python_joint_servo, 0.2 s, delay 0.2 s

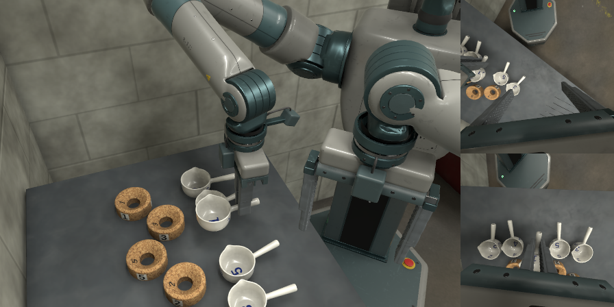R joints -41 138 45 126 115 -66 115, 474 -246 101, 0 -1 -100, 78 62 0, 11. L joints 103 7 -69 83 -79 113 -100, 573 -35 235, 0 0 -100, 0 100 0, 128. Torso joints 583. Camera 983 -45 721, -68 -31 -66, -41 91 0
right.servo_j([-0.707, 2.400, 0.784, 2.198, 2.010, -1.152, 2.014])
right.gripper.move(0.011)
left.servo_j([1.796, 0.122, -1.206, 1.445, -1.383, 1.981, -1.739])
left.gripper.move(0.128)
torso.move(0.583)

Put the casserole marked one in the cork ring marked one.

right.servo_j([-0.579, 2.157, 0.678, 2.121, 1.990, -1.341, 1.844])
right.gripper.move(0.000)
left.servo_j([1.797, 0.122, -1.206, 1.443, -1.383, 1.981, -1.740])
